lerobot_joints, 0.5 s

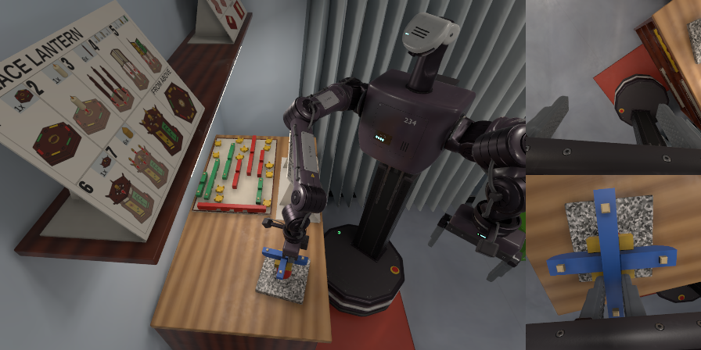R joints 101 2 -122 58 -68 25 29, 581 -58 958, 0 0 -100, -88 -48 0, 19. L joints 158 37 -148 95 -83 48 124, 459 306 1233, 0 1 -100, 0 -100 -1, 110. Torso joints 770. Base. Camera 981 235 1806, -50 -52 -69, -70 71 -3
{"right_j1.pos": 100.7, "right_j2.pos": 1.9, "right_j3.pos": -122.3, "right_j4.pos": 58.1, "right_j5.pos": -68.5, "right_j6.pos": 25.4, "right_j7.pos": 29.0, "right_grip.pos": 17, "left_j1.pos": 157.7, "left_j2.pos": 36.8, "left_j3.pos": -147.9, "left_j4.pos": 94.6, "left_j5.pos": -82.8, "left_j6.pos": 47.8, "left_j7.pos": 123.7, "left_grip.pos": 100, "t1.pos": 769.6, "forward.pos": 0.0, "left.pos": 0.0, "turn_left.pos": 0.0}

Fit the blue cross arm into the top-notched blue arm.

{"right_j1.pos": 99.4, "right_j2.pos": 1.5, "right_j3.pos": -122.7, "right_j4.pos": 57.1, "right_j5.pos": -67.7, "right_j6.pos": 24.8, "right_j7.pos": 28.9, "right_grip.pos": 0, "left_j1.pos": 157.7, "left_j2.pos": 36.8, "left_j3.pos": -147.9, "left_j4.pos": 94.6, "left_j5.pos": -82.8, "left_j6.pos": 47.8, "left_j7.pos": 123.7, "left_grip.pos": 100, "t1.pos": 769.6, "forward.pos": 0.0, "left.pos": -0.1, "turn_left.pos": 0.0}
